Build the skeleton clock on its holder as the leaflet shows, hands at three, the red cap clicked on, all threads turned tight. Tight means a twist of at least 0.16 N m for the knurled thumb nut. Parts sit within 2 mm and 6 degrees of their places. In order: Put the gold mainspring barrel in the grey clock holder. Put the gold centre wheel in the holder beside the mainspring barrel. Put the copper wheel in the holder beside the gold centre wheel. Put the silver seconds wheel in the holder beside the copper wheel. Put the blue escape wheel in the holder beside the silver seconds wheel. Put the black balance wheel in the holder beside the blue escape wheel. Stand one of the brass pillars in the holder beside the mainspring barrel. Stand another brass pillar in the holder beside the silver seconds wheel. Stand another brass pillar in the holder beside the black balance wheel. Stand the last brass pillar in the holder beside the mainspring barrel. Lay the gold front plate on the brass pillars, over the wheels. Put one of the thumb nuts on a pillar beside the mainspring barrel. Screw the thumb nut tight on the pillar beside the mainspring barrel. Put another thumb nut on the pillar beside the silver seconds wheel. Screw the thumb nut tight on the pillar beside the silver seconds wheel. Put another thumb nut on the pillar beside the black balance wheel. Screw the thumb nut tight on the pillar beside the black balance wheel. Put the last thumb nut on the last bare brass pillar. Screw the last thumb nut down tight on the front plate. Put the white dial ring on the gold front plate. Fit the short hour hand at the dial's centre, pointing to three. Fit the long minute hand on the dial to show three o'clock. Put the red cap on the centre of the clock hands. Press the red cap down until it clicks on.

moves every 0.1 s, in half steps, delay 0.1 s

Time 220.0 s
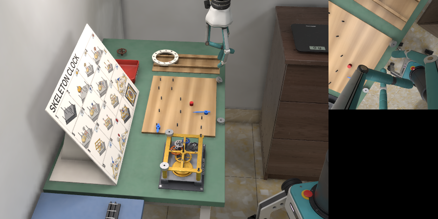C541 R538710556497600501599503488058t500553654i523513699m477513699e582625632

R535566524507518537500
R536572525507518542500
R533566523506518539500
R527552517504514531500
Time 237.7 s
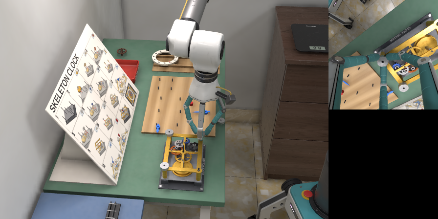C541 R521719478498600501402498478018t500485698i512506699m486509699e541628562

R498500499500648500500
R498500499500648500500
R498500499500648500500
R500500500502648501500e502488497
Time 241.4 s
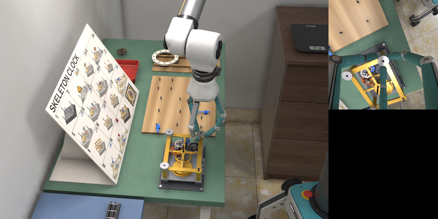C541 R521719478500600500556500417027t500479699i516509699m482511699e544612557

R504498498500356500500t500499500m499500500
R503498499500356500500i501501501m499501501
R502498497500356500500t500498501i501501501m498501501
R501498498500356500500
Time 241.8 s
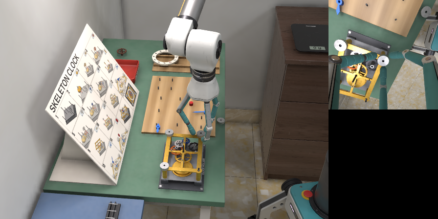C541 R521719478500600500599500483030t500479699i519510699m482511699e543616559

R501498498500356500500e496520507
R503498499500356500500
R503498499500356500500
R501496498500356500500
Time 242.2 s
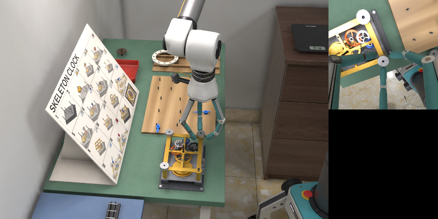C541 R521720478500600500580500560033t500477700i520511700m480512700e542620560

R501498498500358500500
R501498498500358500500e498520508
R503498499500358500500
R503498499500356500500
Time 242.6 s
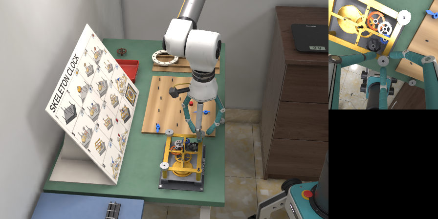C541 R521720478500600500512500599033t500477700i520511700m480512700e541623561

R504498498498356499500e499514506
R504500498500356500500
R501498498500356500500
R504498498500356500500
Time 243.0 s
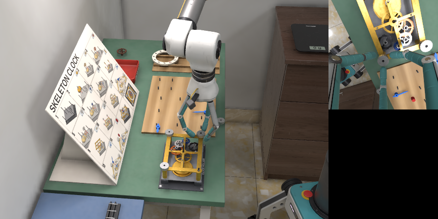C541 R521720478500600500437500578033t500477700i520511700m480512700e541625562

R501498498500356500500
R501498498500356500500
R501498498500356500500e499512502
R503498499500356500500
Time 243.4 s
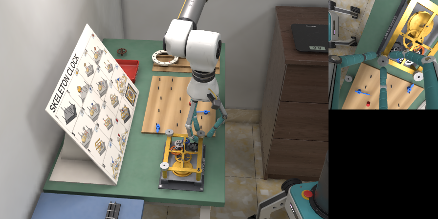C541 R520720478500600500400500508033t500477700i520511700m480512700e541628563

R504498498500356500500
R504498498500364500500
R501498498500402500500
hold
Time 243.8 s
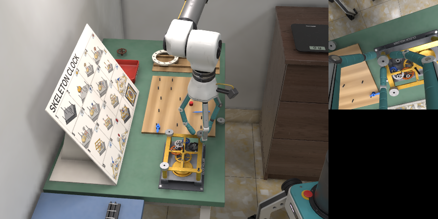C541 R521720478500600500425500434033t500477700i520511700m480512700e541630563

R503498499500480500500
hold
hold
hold
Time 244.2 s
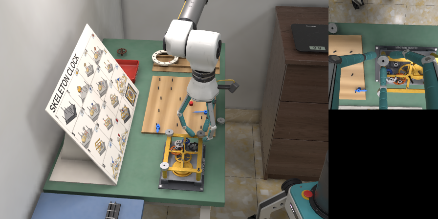C541 R521720478500600500443500418033t500477700i520511700m480512700e541631564

R501496498502502501500t500506500i495498500m504497500
R501496498502506501500
R501496498502508501500t500506500i495498500m504497500
R501496498500512500500t500503499i497498499m503498499
R501496498500516500500t500509497i489494496m511494496
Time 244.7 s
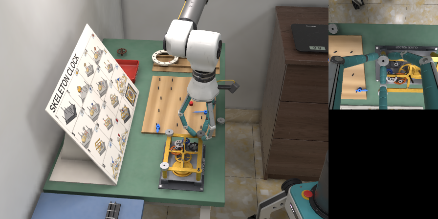C541 R521719478500600500441500419023t500482700i515509700m484509700e541630563

R501496498500526500500t500509497i489493496
R502496497500560500500t500508497i490495496m508496497
R504496498500596500500t500509497i488494496m509494497e501488498
R504496498500626500500t500511497i485495495m511492496
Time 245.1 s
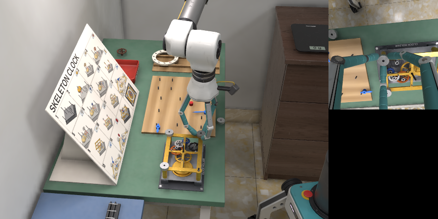C541 R521719478500600500430500429020t500484699i515507699m487508699e541630563

R501496498500638500500t500511496i484494494m512491495
R501498498500642500500
R501498498500644500500i485494495
R501496498502644501500e501488498
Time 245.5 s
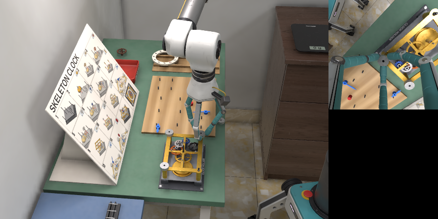C541 R521719478501600500400501493019t500484699i514507699m486508699e541628563

R503496499502644501500t500512496i484494494m515490494
R503496499502644501500i483493494
R503496499500644500500t500514496i482493493m517489493
R503496499500644500500t500512496m515490493e503482499
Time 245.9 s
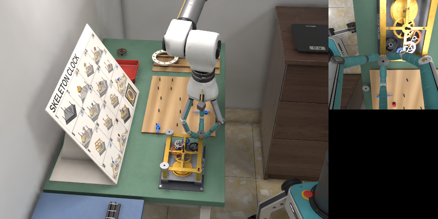C541 R521719478501600500426500567019t500484699i514507699m486508699e541626562

R503496499500644500500
R503496499502644501500i483494494
R503498499502644501500
R503496499502644501500
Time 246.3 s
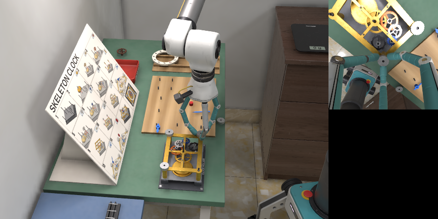C541 R521720478501600500498500600019t500485699i514507699m486508698e541623562

R503496499499644502500
R503496499499644502500t500512496i482493493m516489493e503480495
R503498499500644500500
R504496498500644500500
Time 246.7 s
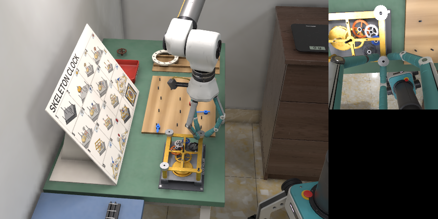C541 R520720478500600499571501571019t500485698i514508699m486508698e542621561

R504498498500644500500
R504496498500644500500
R504496498502644501500
R502496497502644501500e506474483
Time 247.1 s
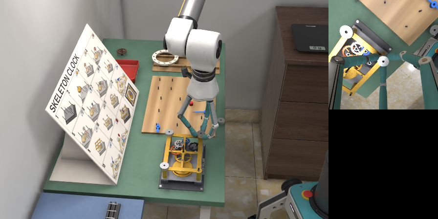C541 R521720478500600499600500497019t500485698i513508699m486508698e542617560

R502498497500644500500
R501498498500644500500t500514496i480493493m517488493
R501496498500644500500
R501496498500644500500t500516495i477491491m520486491e508472484
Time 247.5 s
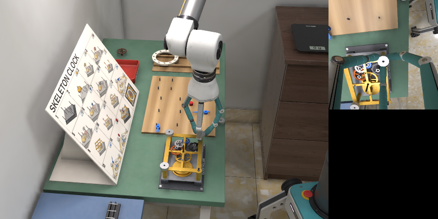C541 R521720478500600500567500426019t500485698i513508699m486508698e543613558

R502498497500636500500t500512496i481494493m516488493
R501498498500600500500t500513495i480493492m518488492
Rt500515495i478492491m520487491
Rt500517494i476490490m522486490
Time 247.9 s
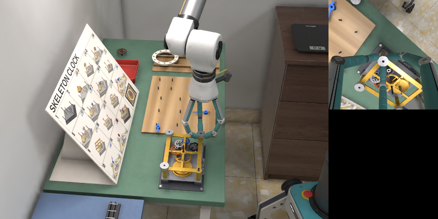C541 R521720478500600500498500400019t500485699i513508699m486507698e545608555

Ri475490490m523485490
Rt500518494m523485489
Rt500517494
R501496498502496501500t500509497i487495495m512493495
R499496497501492503500t500499500i500500501m500500501
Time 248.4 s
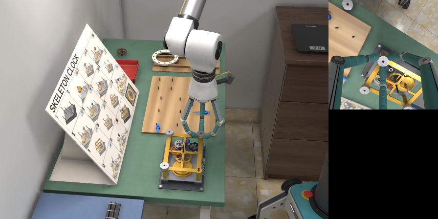C541 R521720478500600500489500401018t500485698i513508699m486507698e545608555

R499496497499464502500i501500500m499500500
R499496497500424500500t500499500i501501500m499501500
R501498498500386500500t500499499i501501499m498501499
R501498498500364500500t500498500i501501500m497502500
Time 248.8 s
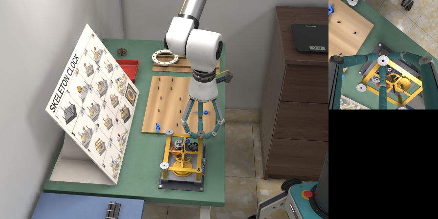C541 R520719478500600500506500400023t500482699i515509699m485508699e545609555

R503498499500358500500t500497500i502501499
R503498499500356500500t500498500
R503498499500354500500e492524514
R504498498500354500500t500499500i502500500m499501500
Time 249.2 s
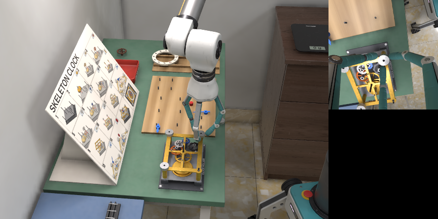C541 R520719478500600500574500432028t500479699i517511698m482509699e543614558

R503498499500354500500t500499501i502500501m499501501
R503498499500356500500t500498501i502501501m499502501
R501498498500356500500m499501501
R501498498500354500500
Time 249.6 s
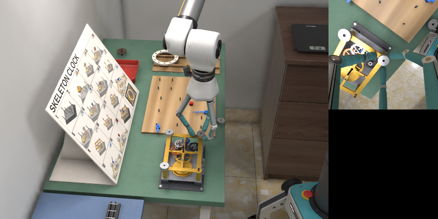C541 R520719478500600499600500508031t500478699i519511699m481511699e542618560

R501498498500354500500e496524507
R503498499500354500500
R503498499499356502500
R503498499499356502500
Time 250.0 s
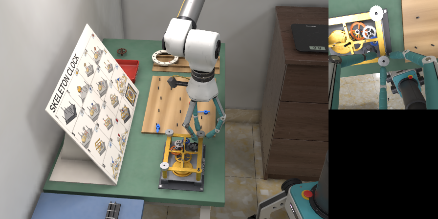C541 R520719478501600500563500578032t500477699i519511699m481511700e542621561

R504498498500354500500e498516503
R501498498500354500500
R502496497500354500500
R502498497500356500500
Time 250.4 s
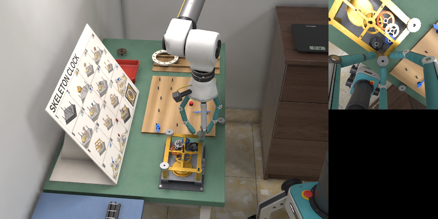C541 R520719478500600500486500599032t500477699i519511699m481511700e541624562

R503498499500356500500
R501498498500354500500
R504498498500354500500e499510502
R503498499500354500500
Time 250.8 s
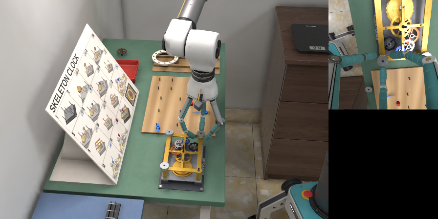C541 R520719478500600500418500558032t500477699i519511699m481511700e541627562

R503498499500354500500
R503498499500354500500
R501498498500356500500
R502498497500356500500
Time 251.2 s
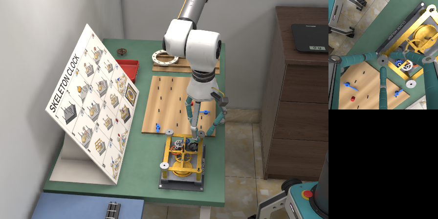C541 R520719478500600500402500479032t500477699i519511699m481511700e541629563

R504498498500380500500
R503498499500422500500
hold
hold
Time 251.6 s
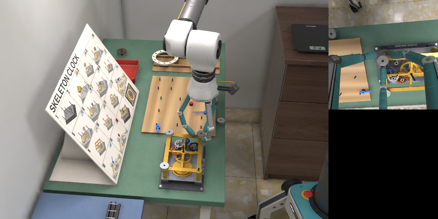C541 R521719478500600500438500421032t500477699i519511699m481511700e541631563

hold
hold
R501498498502502501500t500502500i498499500m503498500
R503498499502504501500t500505500i496498500m505497500e499496497
R504500498502508501500e500492496
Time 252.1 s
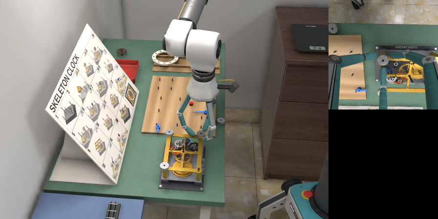C541 R520719478500600500442500419032t500478699i519511699m481511700e541631563

R504500498500512500500t500505500i497498500m504498500e500496500
R504498498500516500500t500502499i498498499m504498498
R503498499500526500500t500510497i489493496m513493495
R503498499500560500500i488493496m514492495
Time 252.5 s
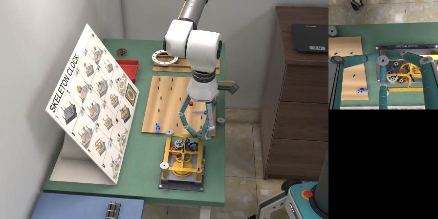C541 R520720478500600501437500422022t500482700i515509699m485508700e541630563

R504498498500598500500t500512496i485492495m515491494
R504498498500626500500t500514495i483491493m517489493
R502498497500638500500t500515495i481490493m519488492e501492498
R502498497500642500500t500516494i479488491m522487490
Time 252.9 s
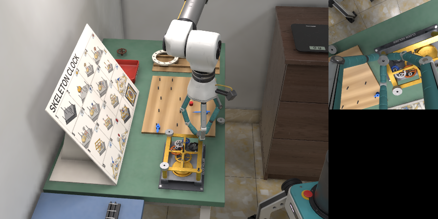C541 R520720478500600501410500456019t500484698i514508699m487508699e541630563

R502496497500644500500t500518494i477486490m524486489
R502498497500644500500t500516495i480488492m522488491
R502496497502644501500t500517494i477486490m524487489
R502496497501642503500t500518493i476486489m525486488e501488498
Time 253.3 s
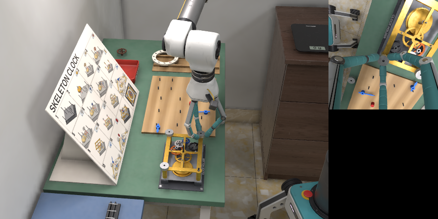C541 R521720478501600500406501534018t500485698i513508698m487507699e541628562

R499498497501642503500m525486489
R499498497499644502500e503480499
R499498497500644500500t500519493i475484488m527486488
R499496497500644500500
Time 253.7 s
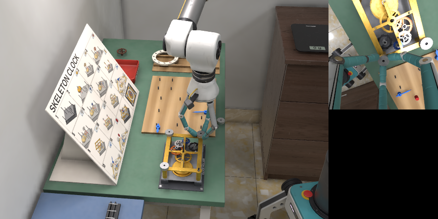C541 R521720478501600500459500591018t500485698i513509698m487507699e541626562

R501498498500644500500i474483488m528485487
R500496500499644502500
R500498500501644503500
R500498500502644501500t500516495i477486490m523487490e503480495
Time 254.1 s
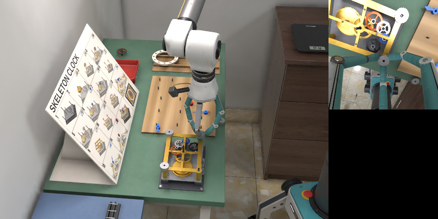C541 R521720478501600499538500593018t500485698i514508698m487507699e542623562

R500498500502644501500t500513496i481488492m520490492
R500498500500644500500t500515495i478486490m523488490
R500498500500644500500t500518494i475485489m526486489
R500498500500644500500t500519493i474485488m527485488
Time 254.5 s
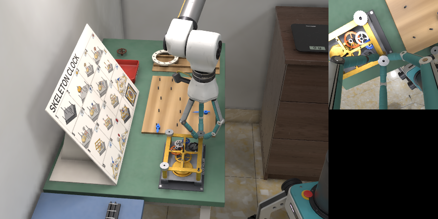C541 R521720478500600500593500537018t500485698i514508698m487508699e542619560

R502498501500644500500
R503498499502644501500t500518493m526486488e507472485
R503498499502644501500
R503498499502642501500t500515495i478487490m522488490
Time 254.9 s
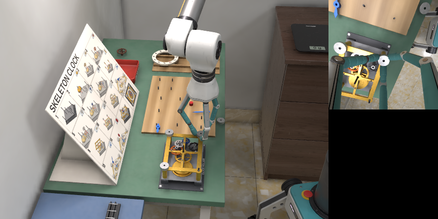C541 R520720478500600499591500458018t500485698i514508698m488507699e543616559

R503498499500642500500t500513496i480488492m520489492
R503498499500642500500t500512496i481489492m519490492
R503498499500636500500
R503498499500600500500
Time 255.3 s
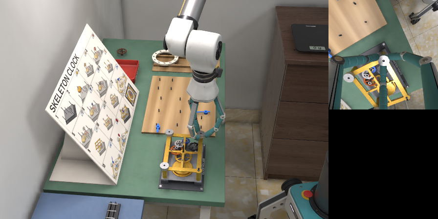C541 R520720478500600500533500406018t500485698i514508698m488508699e544612557

hold
hold
R504498498500506500500t500513496i480489491
hold
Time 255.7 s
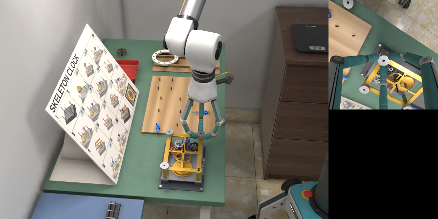C541 R520720478500600500490500401018t500485698i514508698m488508699e544609556

hold
hold
R504496498500494500500t500507498i490494496m510495496
R504496498500482500500t500501500i500500501m501500500
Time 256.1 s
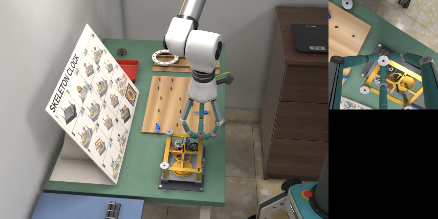C541 R520720478500600500489500401018t500484698i514508698m487507699e544609556

R504496498500446500500t500499500i501500500m499501500e497510505
R504496498500408500500t500499500i502501500m499501500
R504498498500380500500t500498500m499501500
R503498499500368500500t500497500i502501500m499501500
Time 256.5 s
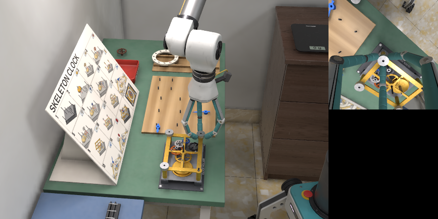C541 R521720478500600500513500401023t500482699i515509699m484508699e544610556

R501498498502364501500m499501500
R501498498500362500500
R502498497500362500500t500499500i502501500m497502500e495522509
R503498499500362500500t500499500
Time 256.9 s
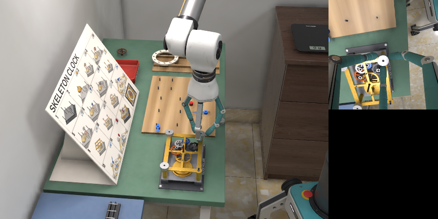C541 R521720478500600500577500436027t500480699i517510699m484509699e543615558

R503496499500362500500t500498501i502501501
R503498499500362500500
R501498498500362500500
R501498498500362500500m499500500
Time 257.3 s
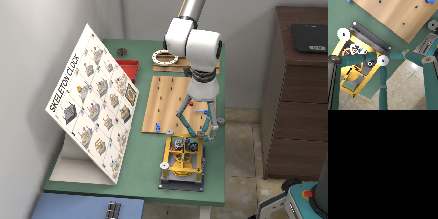C541 R521720478500600500600500509032t500478699i519511699m481511699e542618560

R501498498499362502500
R503498499500362500500e498518508
R503498499500364500500
R503498499500364500500
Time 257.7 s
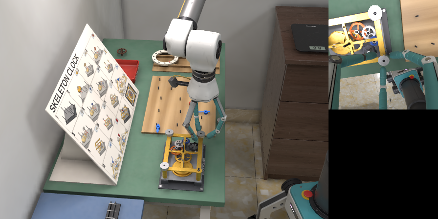C541 R521720478500600500565500576033t500477700i519511700m480511699e542622561

R502498497500362500500
R501498498500362500500
R501498498500362500500e498516503
R503498499500370500500
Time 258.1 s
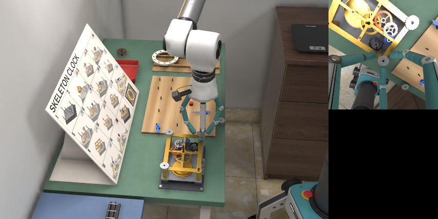C541 R521720478500600500493500600033t500477700i519511700m480511699e541625562

R503498499500406500500
R504498498500446500500
hold
hold
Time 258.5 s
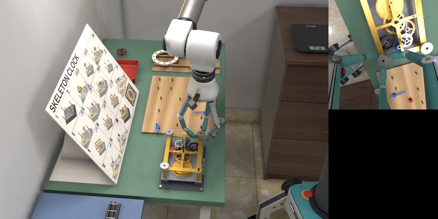C541 R521720478500600500439500579033t500477700i519511700m480511699e541626562

R501498498
hold
hold
R503498499500504500500t500505500i496497500m504498500
R503498499500506500500
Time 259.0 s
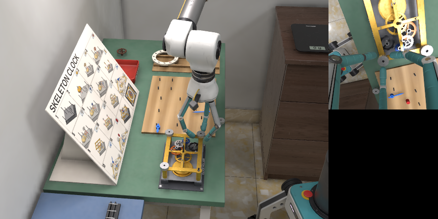C541 R521720478500600500437500578032t500477700i519511700m480511699e541626562

R503496499500508500500t500505500i495497500m504498500
R502496501500510500500t500501500i499500500m501500500
R502496501500516500500t500508498i491495497m509495497
R503498499500526500500t500516494i481490492m518490493
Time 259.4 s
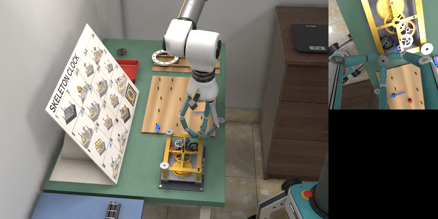C541 R521720478501600500441500581023t500482700i515509700m484509699e541626562

R501498498500558500500t500512495i485492494m513492495
R501498498502592501500t500512496i485492494m513492495e502486497
R500496500502620501500t500512496i484491494m514492495
R501496498501630503500t500514496i482490493m516491494
